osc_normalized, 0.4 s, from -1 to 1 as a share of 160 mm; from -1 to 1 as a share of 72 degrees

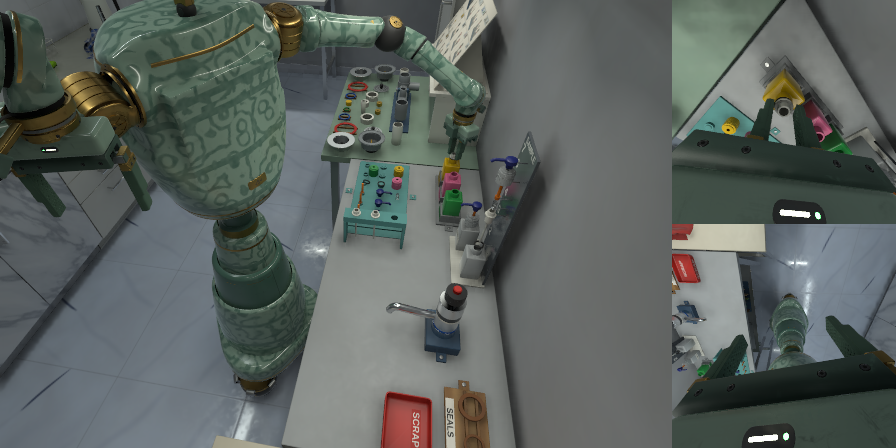R 279 -361 522, 0 0 -100, -72 -69 0, 110. L 422 599 127, 0 0 -100, 90 -44 0, 28. Base. Camera 782 -453 880, -44 53 -72, 78 63 -1

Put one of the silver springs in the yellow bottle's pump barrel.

[0.000, 0.000, 0.000, 0.000, 0.000, 0.000, -1.00, -0.033, -0.057, 0.155, 0.000, 0.001, -0.007, 0.49, 0.000, 0.000, 0.000]
